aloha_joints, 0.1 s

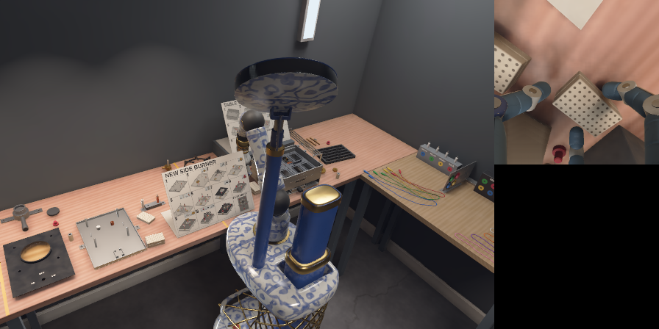R joints -5 32 -26 107 19 45 -40, 489 -119 31, -1 0 -100, 99 15 -1, 65, tips 0 -40 146, 35 20 146, -35 20 146. Torso joints 510. Base. Camera -814 814 1202, 66 -49 -57, -55 -83 8
[-0.089, 0.565, -0.455, 1.871, 0.333, 0.787, -0.693, 0.45, 0.000, -0.040, 0.146, 0.035, 0.020, 0.146, -0.035, 0.020, 0.146, 0.510, 0.000, 0.000, 0.000]

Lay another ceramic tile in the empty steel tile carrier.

[-0.090, 0.562, -0.456, 1.872, 0.332, 0.786, -0.692, 0.44, 0.000, -0.038, 0.146, 0.033, 0.019, 0.146, -0.033, 0.019, 0.146, 0.510, 0.000, 0.000, 0.000]
